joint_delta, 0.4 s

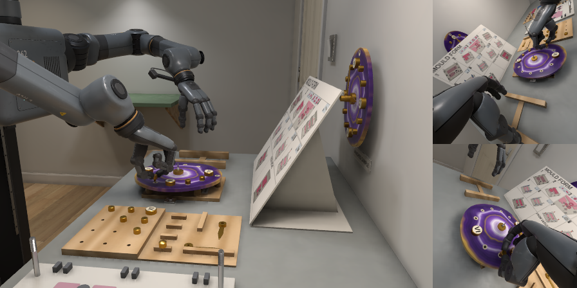R joints 90 85 -113 133 47 -28 51, 497 -145 36, 0 -1 -100, 76 64 0, 1, tips 16 32 107, 25 55 109, 6 45 63, -13 42 57. L joints 67 87 -70 115 -89 43 -173, 507 156 101, -1 0 -100, -80 60 0, 82, tips 17 3 124, 28 -96 124, 6 -96 125, -17 -96 121. Torso joints 625. Base. Camera 765 -876 313, -17 95 -25, 98 18 0

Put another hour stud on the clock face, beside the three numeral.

R485494503493482504510499t503509496i499491494m500500500r500500500 L500498500498500501500500t500499500i500500500m500500500r500500500 B500500500
